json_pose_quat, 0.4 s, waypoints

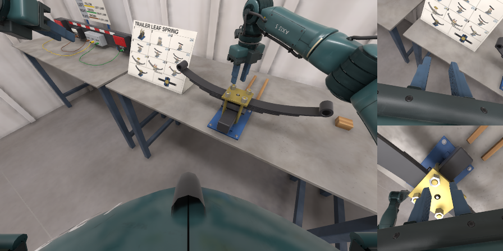R 613 -193 182, -2 0 -100, 40 -92 -1, 33. L 544 335 351, 74 -14 -66, -18 -98 0, 32. Base. Head 0 48. Camera 108 0 477, 67 0 -74, 0 -100 0
{"right": {"position": [0.613, -0.193, 0.182], "rotation": [0.003, -0.979, -0.203, 0.009], "gripper": 0.033}, "left": {"position": [0.544, 0.335, 0.351], "rotation": [0.039, 0.906, -0.084, 0.413], "gripper": 0.032}, "base": [0.000, 0.000, 0.000], "head": [-0.001, 0.839]}

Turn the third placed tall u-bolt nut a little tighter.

{"right": {"position": [0.596, -0.220, 0.185], "rotation": [0.004, -0.821, -0.571, -0.001]}, "base": [0.001, 0.000, 0.000], "head": [-0.002, 0.836]}
